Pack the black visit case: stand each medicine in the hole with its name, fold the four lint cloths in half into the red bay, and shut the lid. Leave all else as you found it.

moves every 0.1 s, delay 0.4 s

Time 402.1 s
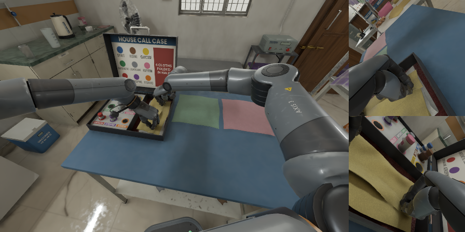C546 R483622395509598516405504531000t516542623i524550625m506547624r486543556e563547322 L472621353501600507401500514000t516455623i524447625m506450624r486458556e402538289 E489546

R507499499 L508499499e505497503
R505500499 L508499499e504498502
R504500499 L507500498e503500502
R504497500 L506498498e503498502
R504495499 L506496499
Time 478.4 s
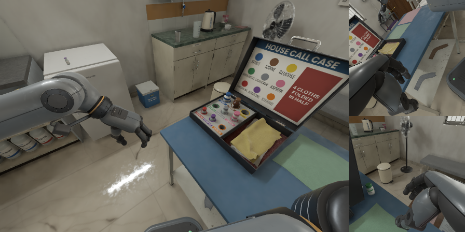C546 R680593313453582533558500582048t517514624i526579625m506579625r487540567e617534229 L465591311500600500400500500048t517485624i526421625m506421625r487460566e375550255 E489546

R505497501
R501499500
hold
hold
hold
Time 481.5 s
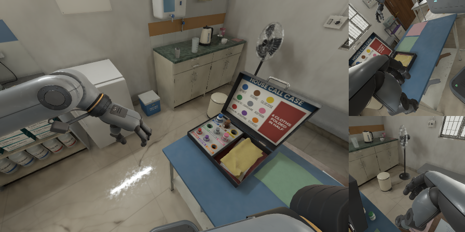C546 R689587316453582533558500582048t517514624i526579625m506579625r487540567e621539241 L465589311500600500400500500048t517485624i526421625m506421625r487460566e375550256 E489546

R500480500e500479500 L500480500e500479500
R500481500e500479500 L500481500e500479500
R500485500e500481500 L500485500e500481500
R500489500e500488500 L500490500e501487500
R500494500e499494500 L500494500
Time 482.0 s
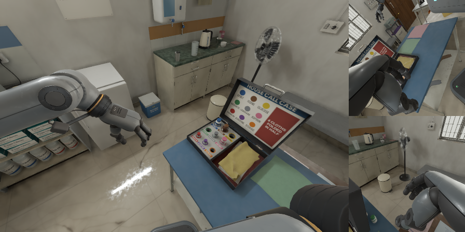C546 R690587316453582533558500582048t517514624i526579625m506579625r487540567e621540241 L465590311500600500400500500048t517485624i526421625m506421625r487460566e375551255 E489546

hold
hold
hold
R499499500
R495496506499497499500
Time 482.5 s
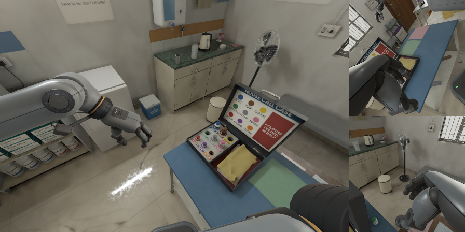C546 R690589316453582533558500582048t517514624i526579625m506579625r487540567e621539241 L465591311500600500400500500048t517485624i526421625m506421625r487460566e375550256 E489546

R487492517499493496500
R476487531499488494500
R464484543499482492500
R450483553499476489500e499486517
R435485558498472488500e498484520
R419489560498468487500e497485522
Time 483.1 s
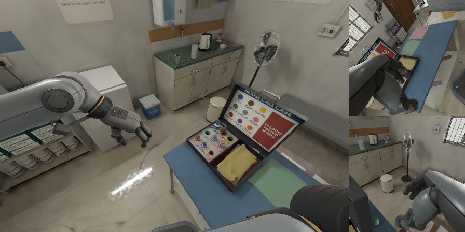C546 R686587322454584529552499586048t517514624i526579625m506579625r487540567e620538242 L465591311500600500400500500048t517485624i526421625m506421625r487460566e374550256 E489546

R404494557498463486500e496488525
R391502549499460486500e496491528
R382510538500458487500e495495529
R377516523500456489500
R377520506501456491500
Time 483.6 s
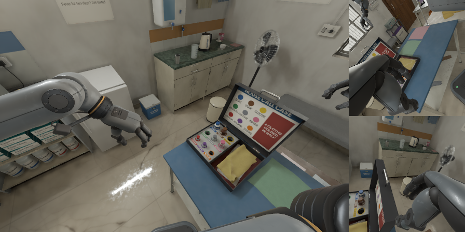C546 R651580351465594504501496600048t517514624i526579625m506579625r487540567e620531251 L465591311500600500400500500048t517485624i526421625m506421625r487460566e374550255 E489546

R381521491503457494500e495506527
R390520477504459496500e495511526
R403519466504462498500e496513522
R416514462505466501500e497514518
R430510461505470502500e497513515
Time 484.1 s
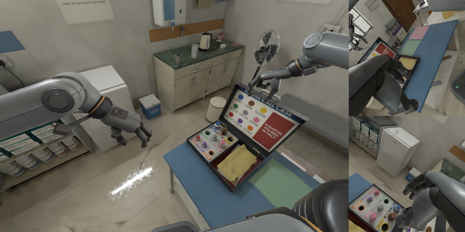C546 R586588365494599487426504568048t517514624i526579625m506579625r487540567e617528267 L465591311500600500400500500048t517485624i526421625m506421625r487460566e375550255 E489546

R446507463505475503500e497511512
R460504469504481503500e499511508
R473502477503487503500e499510506
R485501486502492502500
R494500494
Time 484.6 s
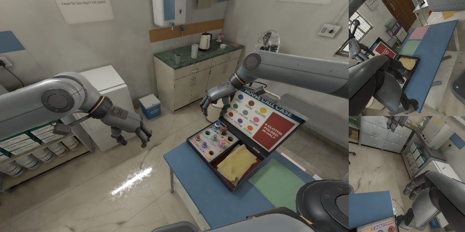C546 R539596347503600496400503508048t517514624i526579625m506579625r487540567e615535279 L465591311500600500400500500048t517485624i526421625m506421625r487460566e375550255 E489546

hold
hold
hold
B500500505
B501500514
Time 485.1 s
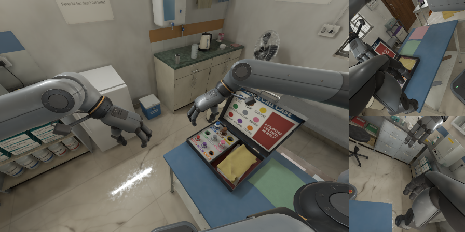C546 R528597338500600500401500490048t517514624i526579625m506579625r487540567e614539282 L465591311500600500400500500048t517485624i526421625m506421625r487460566e375550255 E489546

B502500526
L498500500 B502500536
R497500501 B503500546
B503500555
R499500500500499500500 B504500562
B504500568
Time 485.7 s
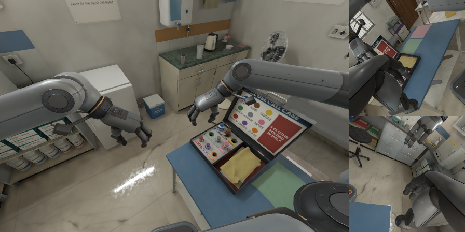C546 R528597338500600500400500490048t517514624i526579625m506579625r487540567e615539280 L465591311500600500400500500048t517485624i526421625m506421625r487460566e375550257 E489546

B505500572
R499499499 L499500499 B505500576
B505500578
R499500500 B505500579
B505500577
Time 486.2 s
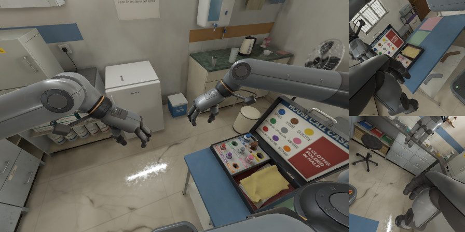C546 R528597338500600500401500489048t517514624i526579625m506579625r487540567e616539279 L465591311500600500400500500048t517485624i526421625m506421625r487460566e376550258 E489546

B504500574
B504500569
B504500563
B504500555
B503500547
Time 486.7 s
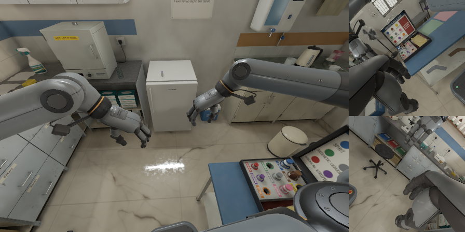C546 R527597338500600500401500489048t517514624i526579625m506579625r487540567e616540279 L465591310500600500400500500048t517485624i526421625m506421625r487460566e376550258 E489546

B502500537
R502499499 L502499500 B502500526
B501500514
R503500499500501500500 L502500500 B503500504
B512500500
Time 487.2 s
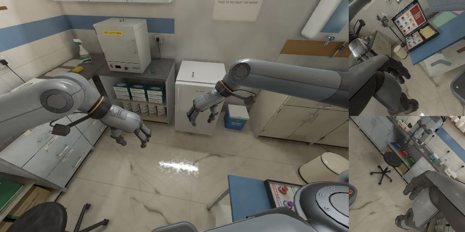C546 R528597338500600500401500489048t517514624i526579625m506579625r487540567e615540281 L465591310500600500400500500048t517485624i526421625m506421625r487460566e375550256 E489546

B526500499
R498502505 B539500500
B545500501
B542500501
B532500501
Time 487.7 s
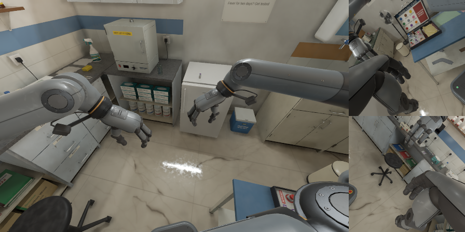C545 R528597339500600501400500490048t517514624i526579625m506579625r487540567e614539283 L465591311500600501400500500048t517485624i526421625m506421625r487460566e374550256 E489546

B517500501
B504500498
B499500491
B499500481
B500500472
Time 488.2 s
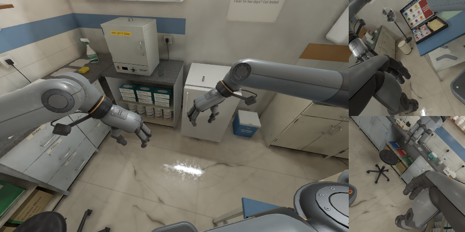C546 R528598337500600499400500490048t517514624i526579625m506579625r487540567e616539277 L466592310500600499400500500048t517485624i526421625m506421625r487460566e376550251 E489546

R500504508 B501500465
L500503510 B502500460
R501501503 B502500454
R502498496 B502500447
B501500441
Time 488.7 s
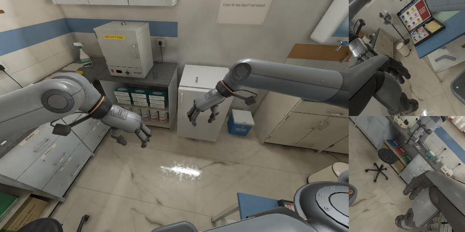C545 R528597339500600501400500490048t517514624i526579625m506579625r487540567e613539286 L465591311500600501400500500048t517485624i526421625m506421625r487460566e374550256 E489546

B501500436
L501500501 B502500431
R500501503 B503500427
B503500424
B502500421
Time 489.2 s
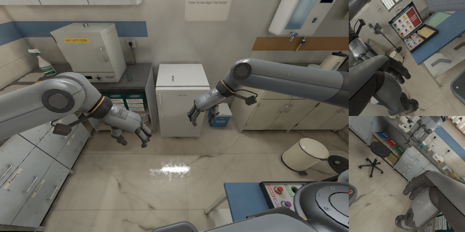C546 R528597339500600500400500490048t517514624i526579625m506579625r487540567e613539286 L465591311500600500400500500048t517485624i526421625m506421625r487460566e374550253 E489546

B502500419
B502500417
B502500417
B503500418
B503500419
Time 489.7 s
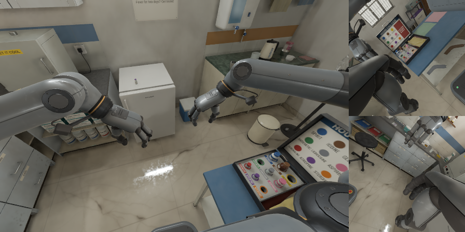C546 R528597338500600500400500490048t517514624i526579625m506579625r487540567e613539285 L466591311500600500400500500048t517485624i526421625m506421625r487460566e374550251 E489546

B503500421
B502500424
B502500428
B502500432
B502500436
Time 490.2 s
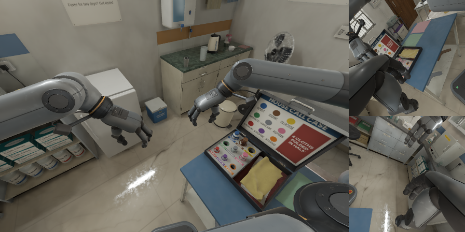C546 R528597338500600500400500490048t517514624i526579625m506579625r487540567e613539285 L466591311500600500400500500048t517485624i526421625m506421625r487460566e374550251 E489546

B502500442
B502500448
L499500500 B501500455
R499500499 B501500462
B501500470
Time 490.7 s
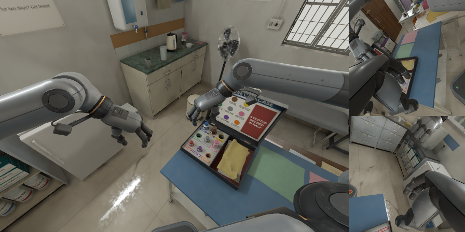C546 R528597338500600500400500490048t517514624i526579625m506579625r487540567e613539284 L466591311500600500400500500048t517485624i526421625m506421625r487460566e374550253 E489546

B501500477
B501500484
R498500501 L498500500 B500500492
hold
hold
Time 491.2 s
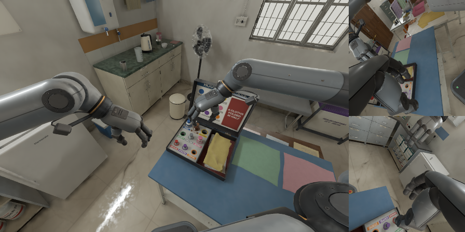C546 R528597338500600500400500490048t517514624i526579625m506579625r487540567e614539283 L465591311500600500400500500048t517485624i526421625m506421625r487460566e374550255 E489546

R500499499
hold
hold
hold
B500500496
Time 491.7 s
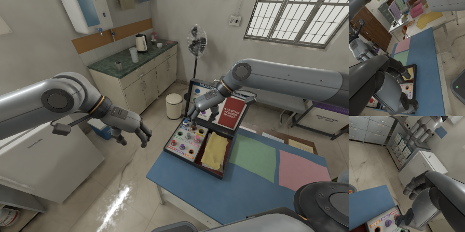C546 R528597338500600500400500490048t517514624i526579625m506579625r487540567e614539282 L465591311500600500400500500048t517485624i526421625m506421625r487460566e375550255 E489546

B502500486
B504500472
B505500459
R503501501 L503500502 B506500448
B508500439
